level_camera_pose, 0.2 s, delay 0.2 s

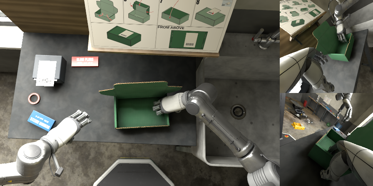R 124 1054 138, -7 100 -1, -99 -7 -12, 40, tips 14 23 134, 25 79 136, 6 79 135, -11 80 131. L -225 928 48, 9 99 11, -61 14 -78, 76, tips 11 -5 134, 25 -97 135, 6 -97 135, -12 -98 131. Base. Camera 1079, 1 98 20, 100 -1 0
R531763285493600499401493488040t500500500i500500500m500500500r500500500 L444732262509599511439514422076t500500500i500500500m500500500r500500500 B500500500

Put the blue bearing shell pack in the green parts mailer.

R532749284493600498401493491039i500500499
